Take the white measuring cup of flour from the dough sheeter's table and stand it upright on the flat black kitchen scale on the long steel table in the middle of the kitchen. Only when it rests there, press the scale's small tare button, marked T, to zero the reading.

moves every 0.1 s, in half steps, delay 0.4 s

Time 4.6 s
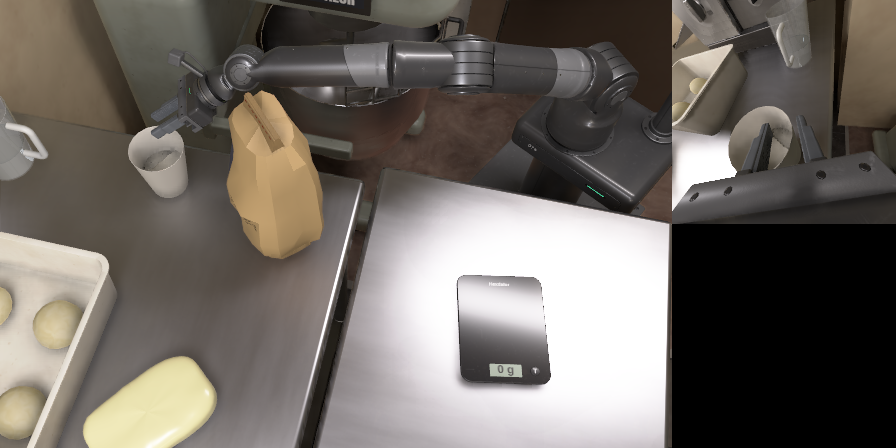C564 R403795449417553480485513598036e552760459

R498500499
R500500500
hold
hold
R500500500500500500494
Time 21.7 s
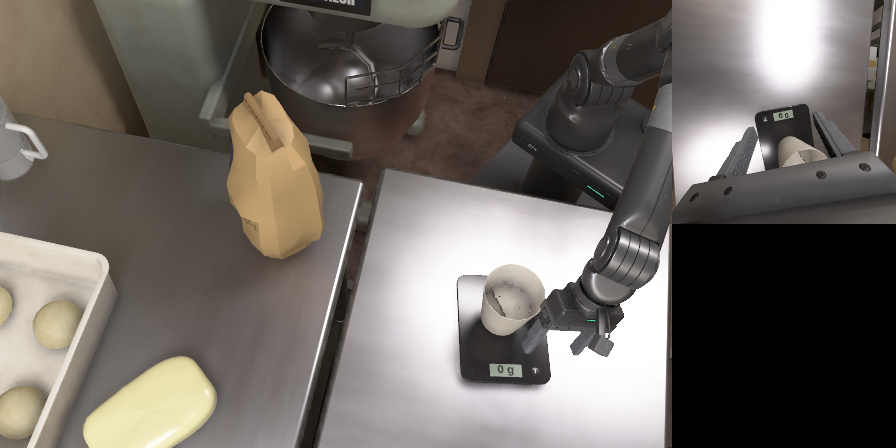C564 R585789334475593473404472494084e638718442

hold
hold
hold
hold
hold
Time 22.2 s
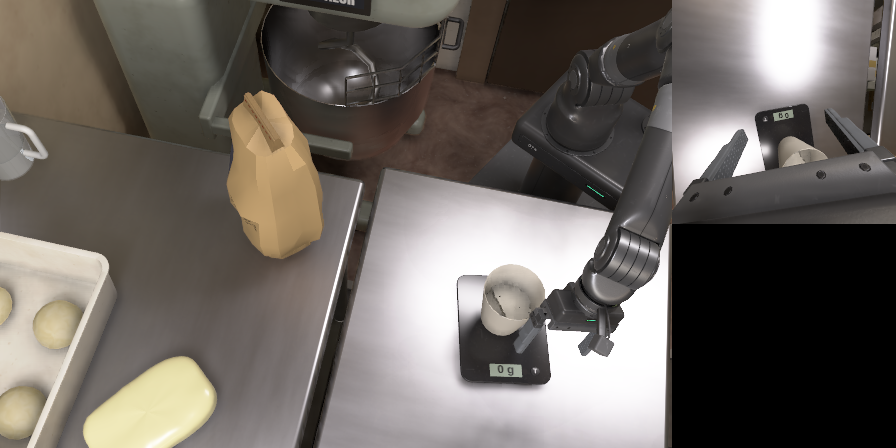C564 R585789334475593473404472494110e638718442

hold
hold
hold
hold
hold
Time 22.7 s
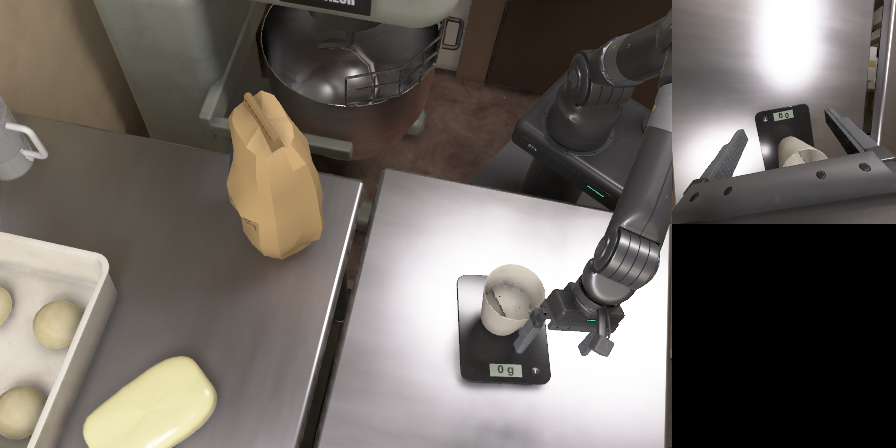C564 R585789334475593473404472494110e638718442

done
